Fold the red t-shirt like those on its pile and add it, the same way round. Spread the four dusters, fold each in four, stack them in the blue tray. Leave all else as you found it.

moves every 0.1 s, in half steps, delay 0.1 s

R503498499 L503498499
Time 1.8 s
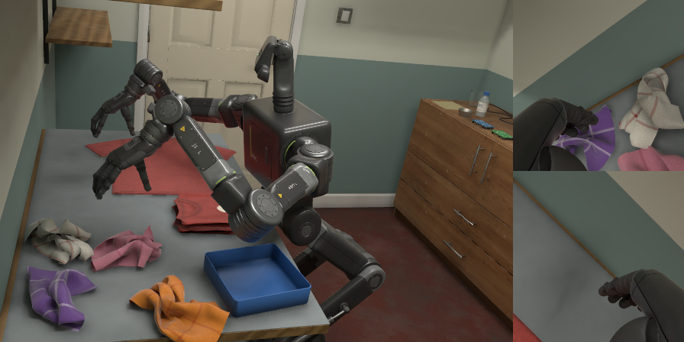C524 R406665659500600500410500457096t515488623i521606624m504606625r487607622l472604602e446661732 L441652538500600500591500542096t515512623i521394624m504394625r487393622l472396602e520647515

B498498499
B491493496
B482486492
B474478488
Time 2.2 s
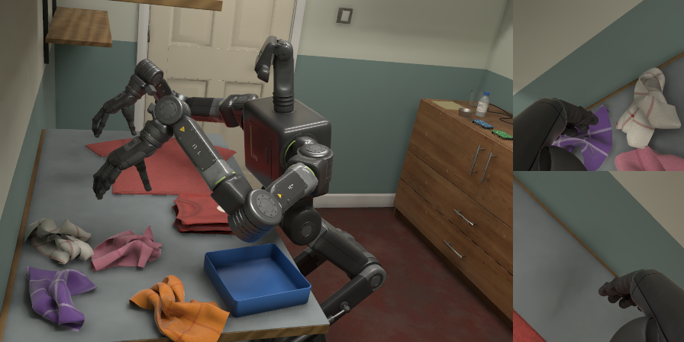C524 R409665664500600501409501458096t515488623i521606624m504606625r487607622l472604602e449661738 L442652542500600501591499541096t515512623i521394624m504394625r487393622l472396602e521647520

B466472484
B460467481
B456464480
R500498500 B452461478
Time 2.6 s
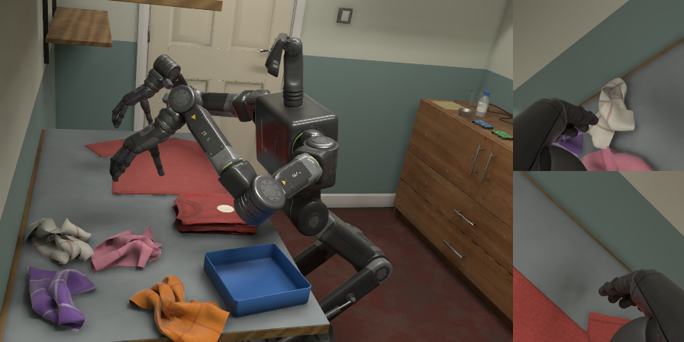C524 R418665689500600500407500463096t515488623i521606624m504606625r487607622l472604602e460661756 L446651566500600500593500537096t515512623i521394624m504394625r487393622l472396602e523647535

B449459477
B449459477
B452461478
B455464479
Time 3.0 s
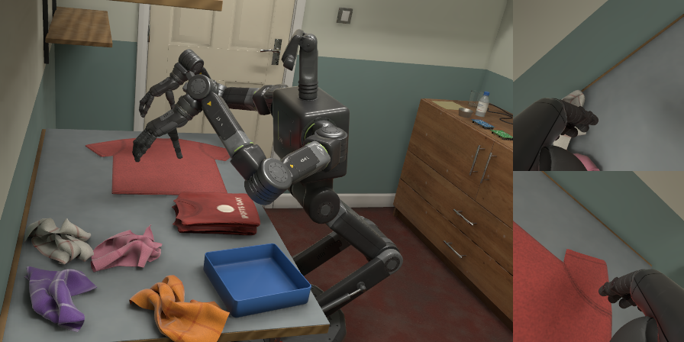C524 R437665728500600500405500470096t515488623i521606624m504606625r487607622l472604602e485661794 L454651603500600500596500530096t515512623i521394624m504394625r487393622l472396602e530647569

B459467481
B465471483
B473477487
B480484491
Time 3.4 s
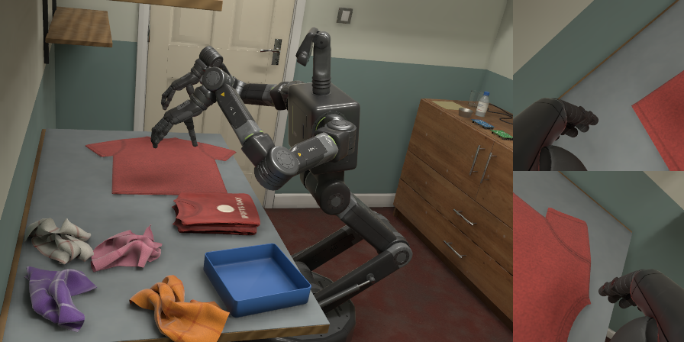C524 R449665750500600500403500475096t515488623i521606624m504606625r487607622l472604602e499661811 L461651624500600500597500525096t515512623i521394624m504394625r487393622l472396602e534647585

B488491495
L500500496
hold
hold
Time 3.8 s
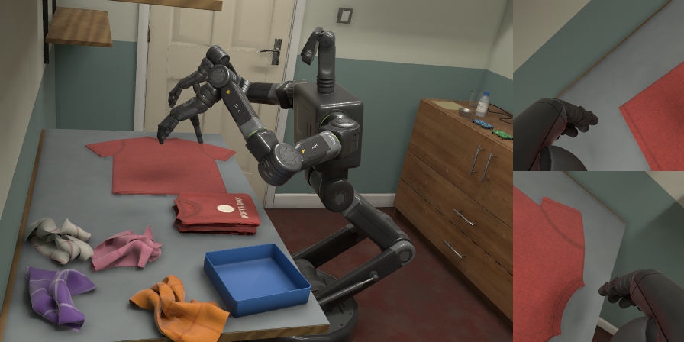C524 R453665755500600500403500476096t515488623i521606624m504606625r487607622l472604602e505661819 L463652629500600500597500524096t515512623i521394624m504394625r487393622l472396602e536647592

hold
hold
hold
hold
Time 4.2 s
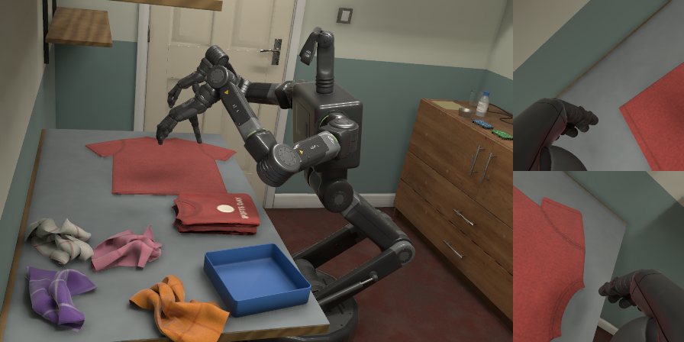C524 R453665755500600500403500476096t515488623i521606624m504606625r487607622l472604602e505661819 L463651630500600500597500524096t515512623i521394624m504394625r487393622l472396602e536647592

hold
hold
hold
hold
R503494499 L503494499
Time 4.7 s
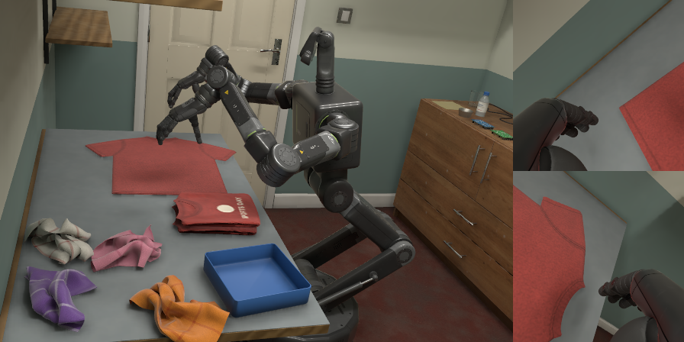C524 R453665755500600500403500476096t515488623i521606624m504606625r487607622l472604602e505661819 L463652629500600500597500524096t515512623i521394624m504394625r487393622l472396602e536647592

R503484499e506480506 L503484499e499496506
R504472500e511458509 L504470500e500488512
R504456500499500502500e516440512 L506456501499500502500e502474515
R504448500e514436508 L506448501e502464515
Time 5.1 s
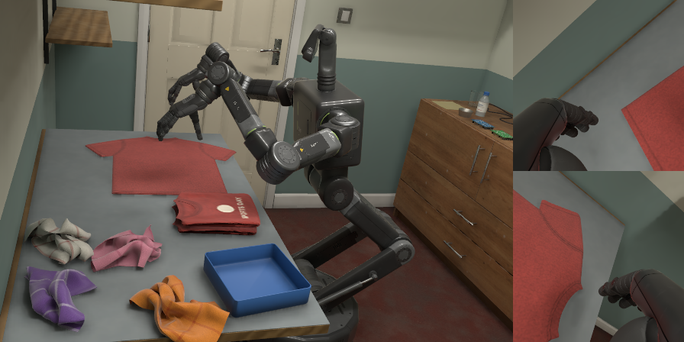C524 R453660755500600500403500476096t515488623i521606624m504606625r487607622l472604602e507654820 L463646629500600500597500524096t515512623i521394624m504394625r487393622l472396602e536644594

R503438499e508434502 L504440500e500458519
R503446499e509442501 L501448498e501460517
R501454498e511446502 L500454500e505460515
R500458500e511448502 L501458498e507460511
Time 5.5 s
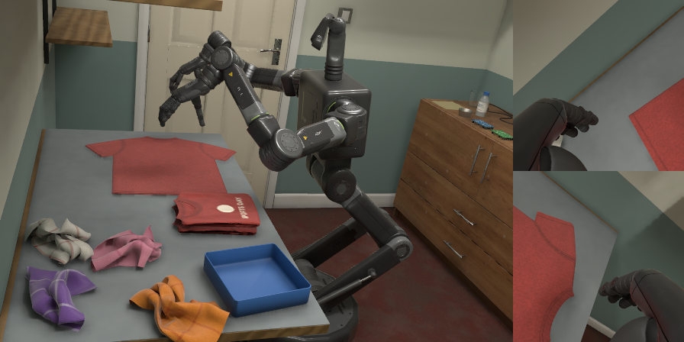C524 R453650755499600500403499476096t515488623i521606624m504606625r487607622l472604602e508644821 L463636629500600500597500524096t515512623i521394624m504394625r487393622l472396602e536637596

R503456499e509450501 L503456499e506460510
R503456499e509452501 L503458499e506462510
R503456499e509450501 L501456498e505462512
R501454498e507448500 L501454498e503460511
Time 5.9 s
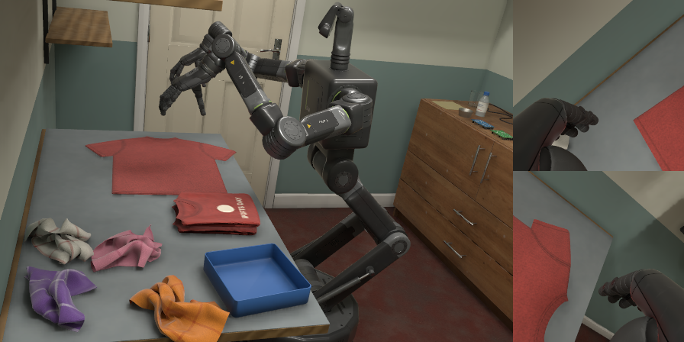C524 R453640755500600500403500476096t515488623i521606624m504606625r487607622l472604602e511631821 L463627629500600500597500524096t515512623i521394624m504394625r487393622l472396602e537627599

R501454498e505450499 L500456500e503460511
R501458498e507452500 L502460501e503464511
R502458501e506450501 L501458498e503464511
R502458501e504452500 L501458498e501464510
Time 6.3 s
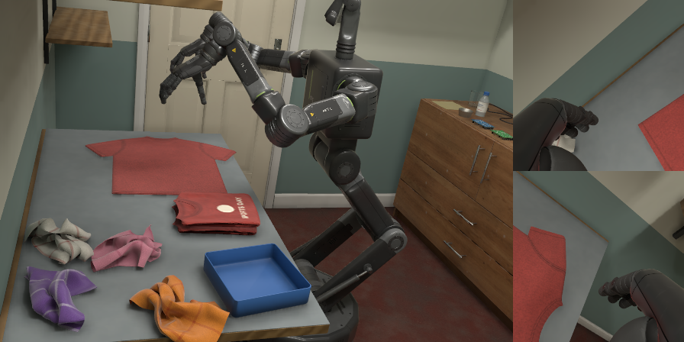C524 R453633755500600500403500476096t515488623i521606624m504606625r487607622l472604602e512623821 L463619630500600500597500524096t515512623i521394624m504394625r487393622l472396602e538621601

R503458499e504454500 L501460498e500466512
R501466498e506454501 L503466499e501472510
R501476498e508458502 L503476499e501480510
Re503476502 L503488499501500498500e499494509
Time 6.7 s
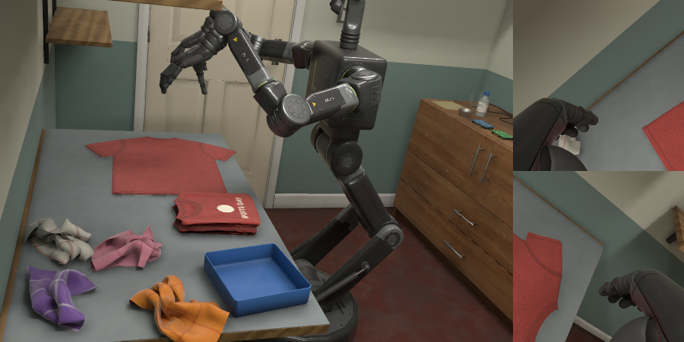C524 R452626755500600500403500476096t515488623i521606624m504606625r487607622l472604602e513614821 L463612629500600500597500524096t515512623i521394624m504394625r487393622l472396602e538614603

hold
R503498499501500498500
L503496499
L503496499
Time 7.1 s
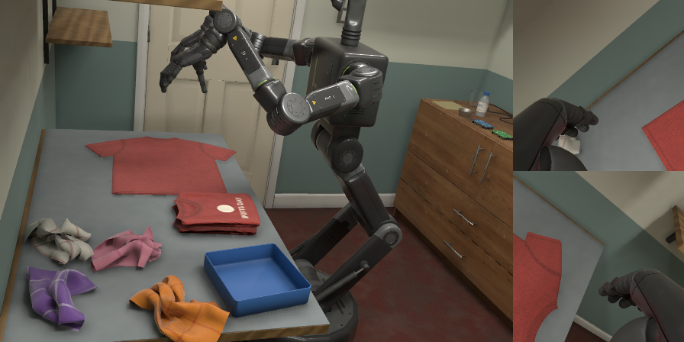C524 R452625755501600500403501476096t515488623i521606624m504606625r487607622l472604602e514611822 L462612629501600500597499524096t515512623i521394624m504394625r487393622l472396602e538613604

hold
Rt500505501i500495501m500495500r500495500l500497502 L506504501t500495501i500505501m500505500r500505500l500503502
R505500499t500510501i500490501m500489500r500489500l500492504 L511518504t500490501i500510501m500511500r500511500l500508504
R508504495t500511501i500488501m500488500r500488500l500491504 L518532506t500489501i500512501m500512500r500512500l500509504
R509506496t500513500i500488500m500488500r500488500l501492504 L521540508t500488500i500512500m500512500r500512500l501508504
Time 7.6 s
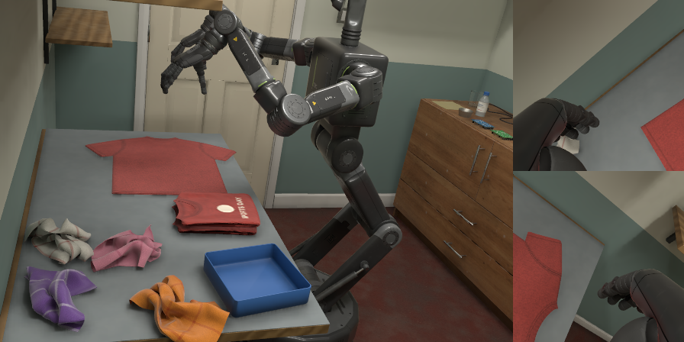C524 R453626755500600500403500476088t515495624i521598626m504599625r488599622l472599605e514611822 L464614630501600500597500524088t515505624i521402626m504401625r488401622l472401605e539616603

R509506496t500512500i500489500m500488500r500488500l501494503 L524544507t500488500i500511500m500512500r500512500l501506503
R511508497t500512500i500489500m500488500r500488500l500491503 L524548510t500488500i500511500m500512500r500512500l500509503
R512510495t500513500i500489500m500488500r500488500l500489502 L526554511t500487500i500511500m500512500r500512500l500511502
R512510495t500512500i500488500m500488500r500488500l500489500 L528558512t500488500i500512500m500512500r500512500l500511500
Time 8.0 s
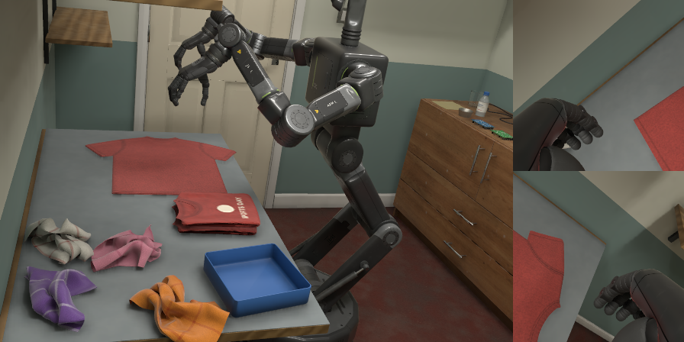C524 R454628755500600500403500476059t515510624i521583626m504584625r488584622l473587610e515612822 L468624632500600500597500524059t515490624i521417626m504416625r488416622l473413610e544624601

R510510494t500503500i500499500m500499500r500495500 L528560512t500490500i500510500m500511500r500510500
R510510494t501515498i500492499m500496499r500496500l500494498 L530562513t500498500i500505500m500505500r500505500l499503498
R512512495499502502500t500501500i500497500m500497500r500498500l499506499 L531564511t500498500i500503500m500503500r500503500
R513512494t500502500i500497500m500498500l500501500 L532566512t500501500l500505500
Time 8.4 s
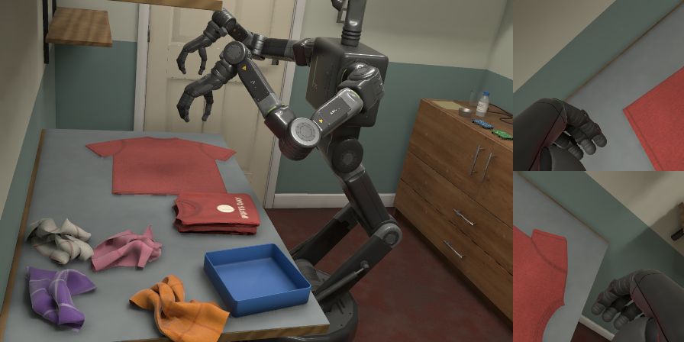C524 R456630754500600500403500476038t515522624i521575625m504577625r488575622l473577609e516613823 L473637635500600500597500524038t515481624i521427626m504428625r488427622l472421609e551632600

R513512494t501513497i500491498m500494499l500498500 L531566514t500494499i500504499m500502499
R513512494t500499500i500501500m500499500 L533570515500502500500t500499500i500501500m500501500l500501500
R512512495i500502500 L533570515t500496500i500502500m500501500l500501500
R512512495i500505501 L531568514t500500501i500499500m500499500
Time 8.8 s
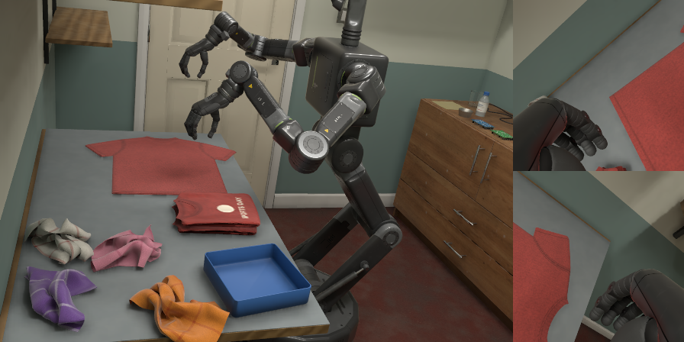C524 R458633753500600500403500477026t516529623i521568624m504572625r488574622l473577609e516613824 L479650637500600500597500523033t515478624i521430625m504429625r488428622l472425609e557638599

R513512494 L531566514i500499500
R513512494 L531566514
R512512495 L531564514e540522496
R512512495 L530562513t500500499
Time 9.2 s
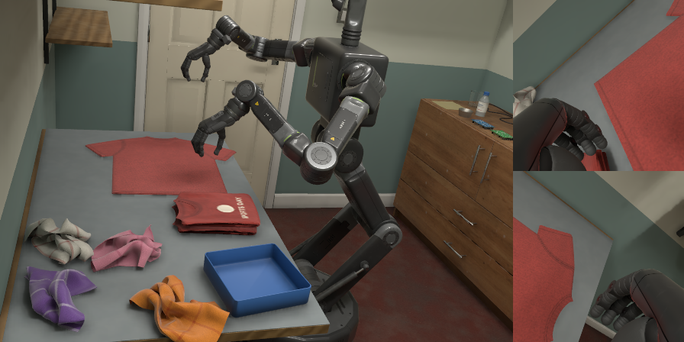C524 R460636751500600500403500477037t515521624i521573625m504573625r488574622l473576609e517614824 L486665640500600500597500523034t515478625i521429625m504428625r488428622l472426609e567646598

R512510495 L528560512
R509510496 L526556511501500503500
R509508496 L526554511
R509508496 L524550510
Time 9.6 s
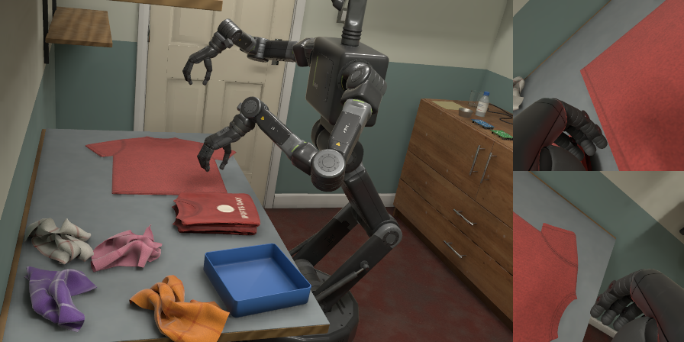C524 R462639751500600500403500477038t515521624i521573625m504573625r488574622l473576609e518615825 L491678643499600500597501523034t515478624i521429625m504428625r488428622l472426609e574651598

R509508496 L520544509
R506508497 L518540508
R506506497 L515532506
hold
